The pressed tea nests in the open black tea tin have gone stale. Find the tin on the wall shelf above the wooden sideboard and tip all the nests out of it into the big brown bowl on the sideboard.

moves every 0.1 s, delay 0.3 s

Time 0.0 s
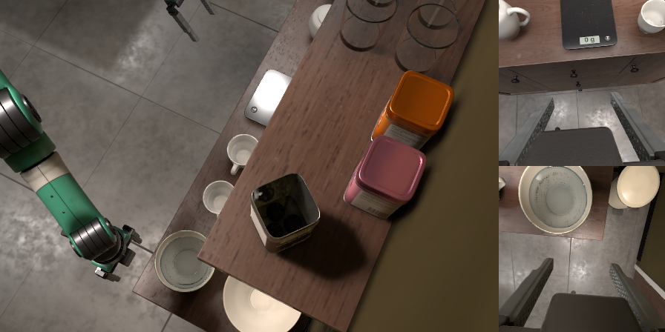C571 R438778290500600500455500411080e413674325 L476777439543588479455500410080e398703478

hold
B501499495
B505495483
B510490467
B515485450
B519481437
B521478428
B522476424
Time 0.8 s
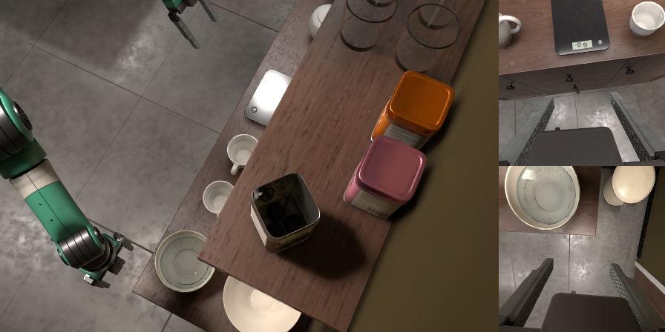C571 R431778285500600500450500413080e410674323 L478777431542588476450500413080e401703476

B522477425
B521479431
B518482440
B513486454
B508491470
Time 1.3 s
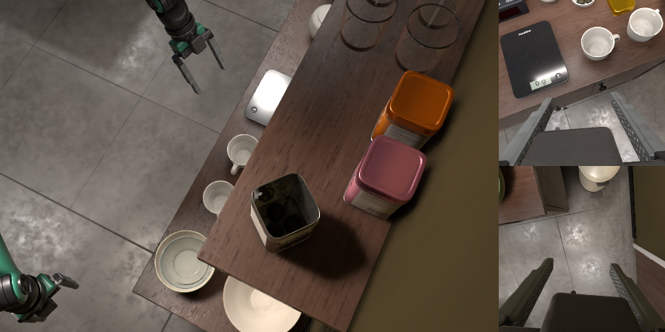C571 R400778266500600500430500428080e389674309 L481777397534588467430500428080e417703459

hold
hold
hold
hold
hold
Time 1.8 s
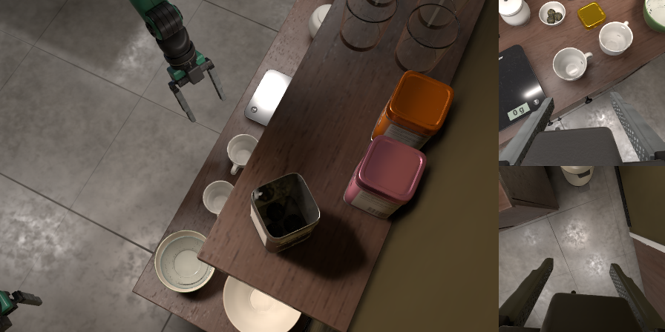C571 R384778260500600500422500437080e375674303 L480777380530588463422500437080e425703448

L500498499
L501487494497501498500
L502473487494502495500
L503457479490503492500
L504446474488504490500
L505438470486504489500
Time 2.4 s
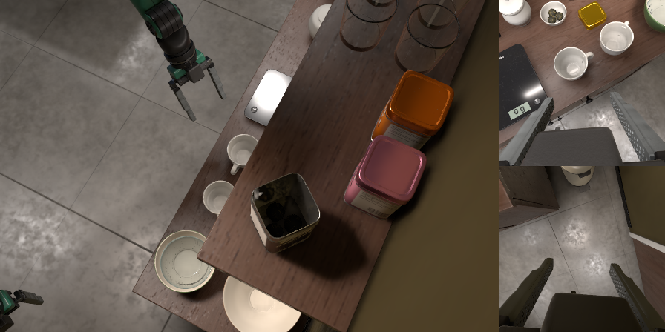C571 R384778261500600500423500437080e376674303 L480777381530588463423500437080e425703449

L505434468485505489500
L505432467484505489500
L505431466483505489500
L505431466483504489500
L506431466483504489500
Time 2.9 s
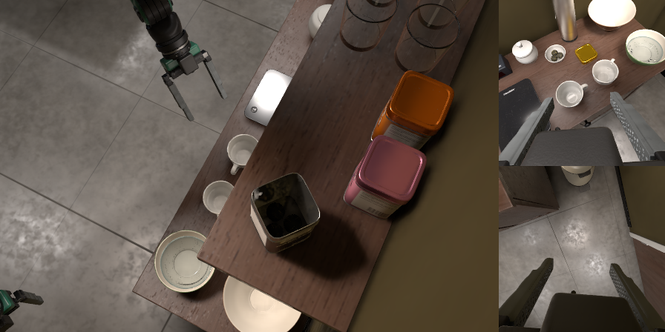C571 R384778260500600500423500437080e376674303 L481759372538578450420501440080e425701454

L507432465483504489500
L507432465483504490500
L508433465483504490500
L509433464484504490500
L510434463484503490500
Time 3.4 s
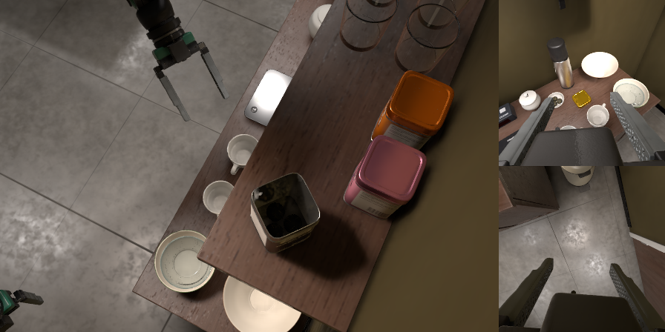C571 R384778260500600500423500437080e376674303 L483731359545558432416500445080e428702454

L512436461484503491500
L514437460484503491500
L517440459485503492500
L520443457486503492500
L523447455488504493500
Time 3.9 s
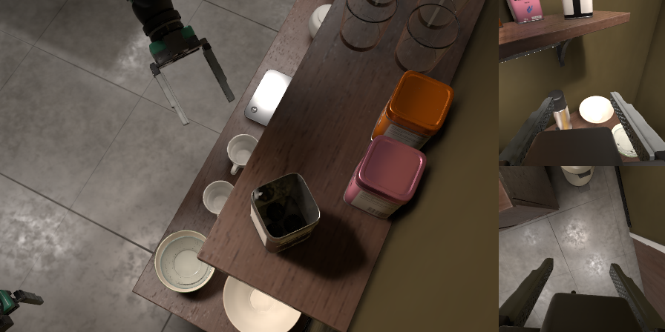C571 R384778260500600500423500437080e376674303 L487701342548532418414500450080e434706443

L528452453489504494500
L531458452490504495500
L532465454492503496500
L530471458494503497500
L525478465496503498500
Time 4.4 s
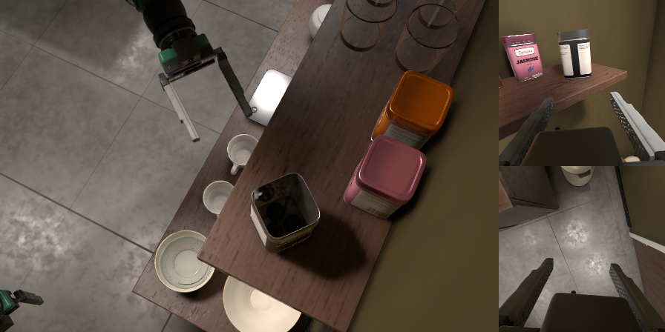C571 R384778260500600500423500437080e376674303 L496678325546511412411500454080e444707422

L520484473497503499500
L513491483
hold
hold
L500500500
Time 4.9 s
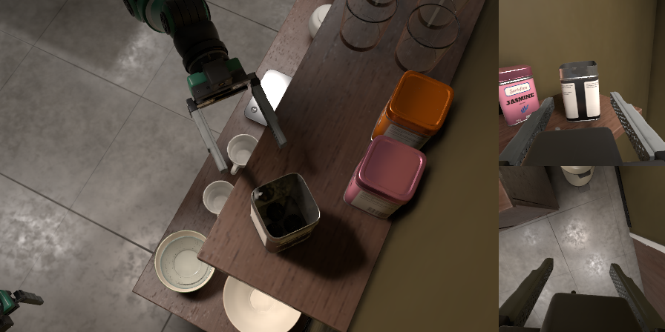C571 R384778260500600500423500437080e376674303 L507667308542501409409500458080e456703405

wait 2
L504500491501499500500
L508500482502499501500
L512499474503499501500
L513500471504500502500
L513500470505500502500
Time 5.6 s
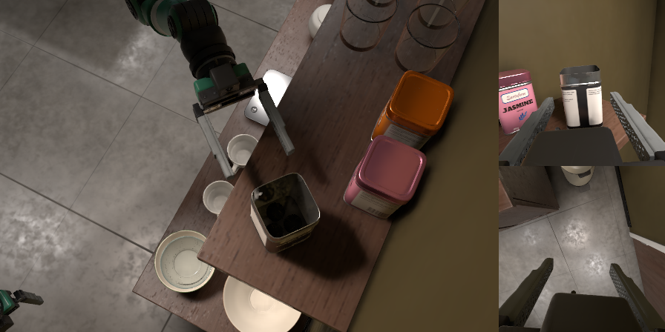C571 R384778261500600500423500437080e376674303 L509665306541501409409500459080e457702403

L513501470506500503500
L513501471506500503500
L512501473505500502500
L511501477504500502500
L508501481503500501500
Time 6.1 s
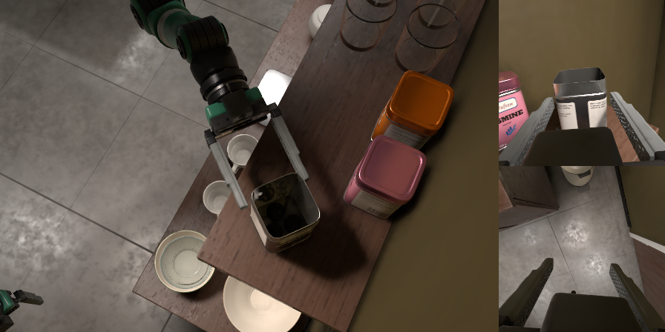C571 R384778260500600500423500437080e376674303 L514665294542507409409500458080e462696393

L505501488
hold
L501500499501500500500
L500500500501500500495
hold
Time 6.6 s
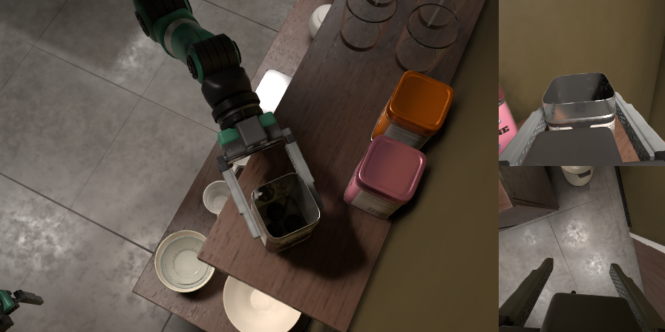C571 R384778260500600500423500437080e376674303 L518666286541513410409500458080e466690386

hold
L500500500500500500495
hold
L500500500500500500495
L500499500
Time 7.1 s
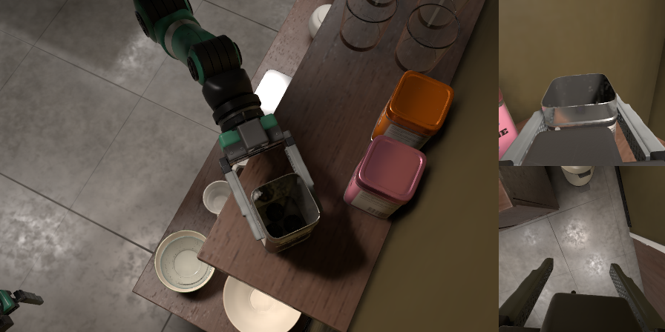C571 R384778260500600500423500437080e376674303 L519666285541514410409501458075e467689385

L500496501
L499492502499500500500
L497488507497500499500
L495487512495500498500
L493488515495500498500
L494490514495500498500
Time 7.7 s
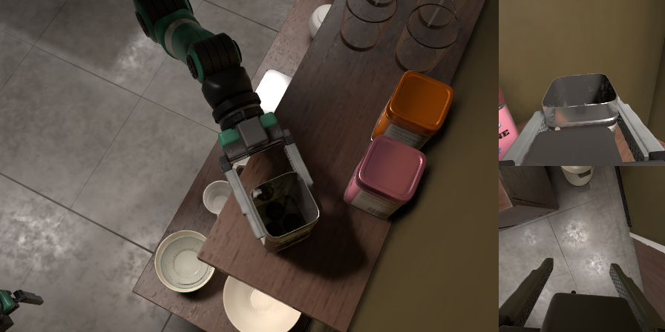C571 R384778260500600500423500437080e376674303 L518665285541514410409500458074e467689385

L496493509
hold
hold
hold
L492500495
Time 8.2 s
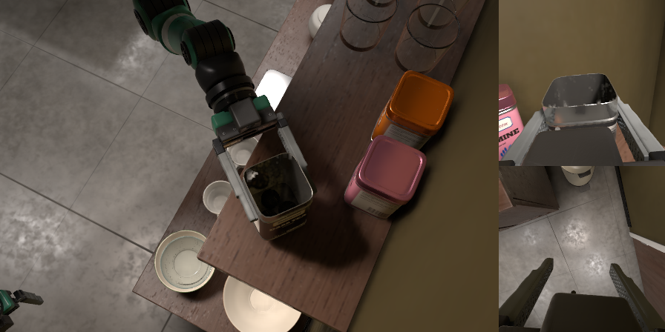C571 R384778260500600500423500437080e376674303 L516660290542507409409500458074e465692388

L482501489501500500500
L469501480502500501500
L460501474
L451501468502500501500
L445502465503500501500
L440502463
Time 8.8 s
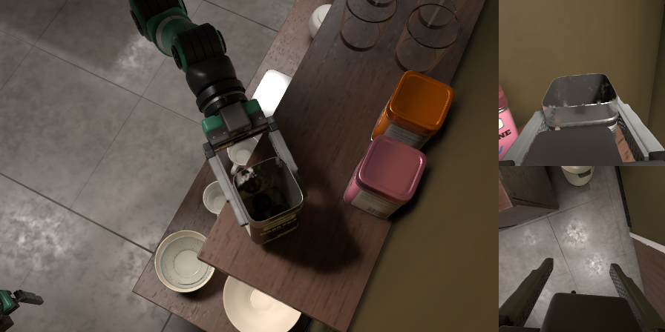C571 R384778260500600500423500437080e376674303 L512661287542508409409500458074e463692387

L439501462503501501500
L440502464502501501500
L444501466
L451501471501500501500
L460500477501500501500
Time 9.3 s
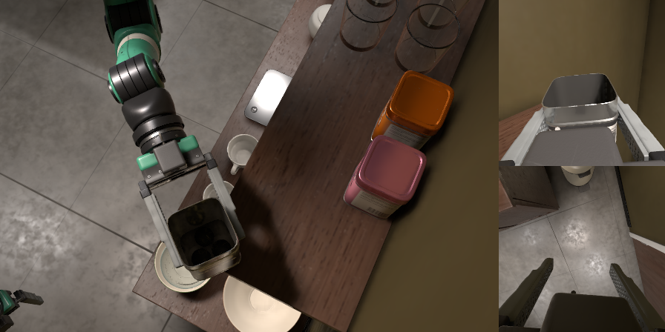C571 R384778260500600500423500437080e376674303 L490661273542511410409500458074e453688378

L474500485
hold
hold
hold
hold
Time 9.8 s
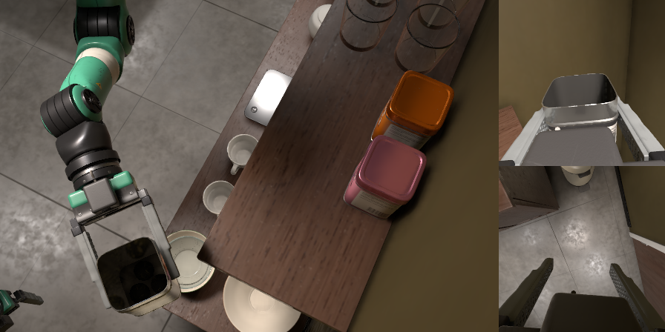C571 R384778260500600500423500437080e376674303 L471662262542514410409500458074e443682371

R500501500 L501501500
R500504500e500504500 L500503500e500504500
R500508500e500507500 L500508500e500508500
R500513500e500511498 L500513500e500513500
R500518499e500517499 L500518500e500518500
R500523500e500523500 L500523500e500523500
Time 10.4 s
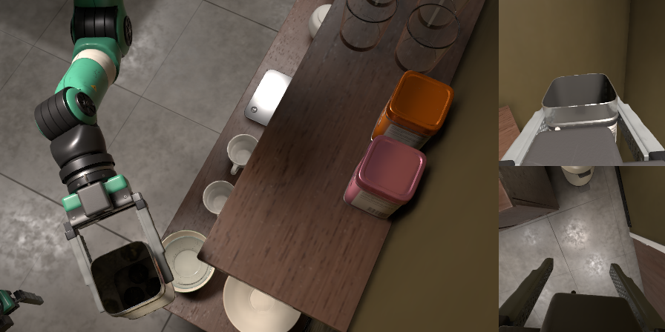C571 R384779260500600500423500437080e376675303 L470662261541514410409500458074e443682371

R500528500e499532504 L500527500e500527500
R500532500e499536506 L500531500e500529501
R500535500e499539507 L500534500e500531502
R500534500e499536504 L500534500e500531501
R500533499e500533502 L500533500e500531501
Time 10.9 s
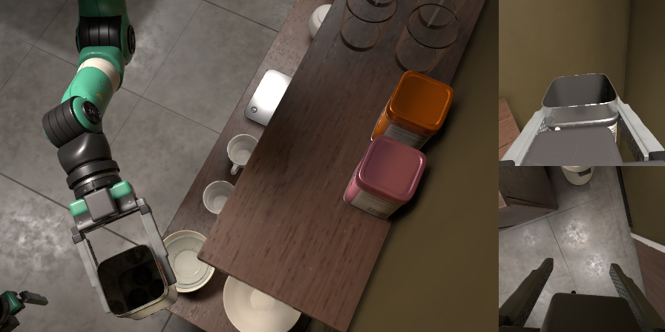C571 R384786261500600500423500437080e376682303 L470670261541514410409500458074e443689371

R501532498e500532501 L500532500e500531501
R501531498e500531501 L500531500e500530500
R500531499e500530500 L500530500e500530500
R500530499e500529500 L500529500e500530500
R500530499e500530500 L500529500e500530500
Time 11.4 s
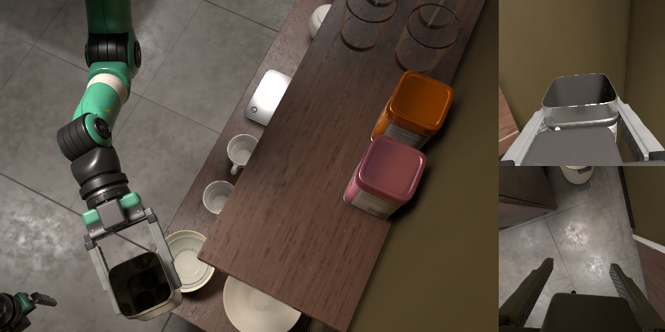C571 R384798261500600499423500437080e375697305 L470682261541514410409500458074e443702371

R500531499e500530500 L500530500e500530500
R500531499e500531501 L500530500e500530500
R500531499e500531501 L500531500e500530500
R500531499e500531501 L500531500e500530500
R500531499e500531501 L500531500e500530500
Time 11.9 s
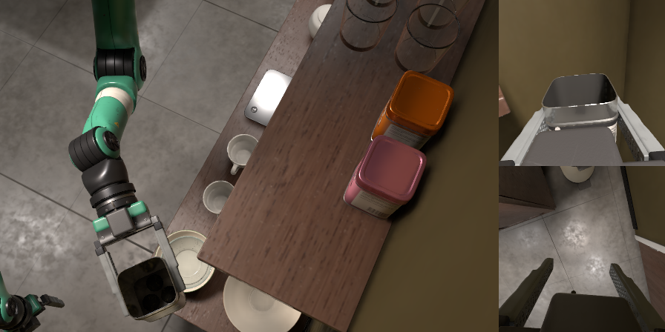C571 R384812261500600499423500437080e376709305 L470696261541514410409500458074e443715371

R501531499e500531501 L500530500e500530500
R500531499e500531501 L500530500e500530500
R501531499e500530500 L500529500e500530500
R500532499e500531501 L500531500e500530500
R500531499e500530500 L500530500e500530500
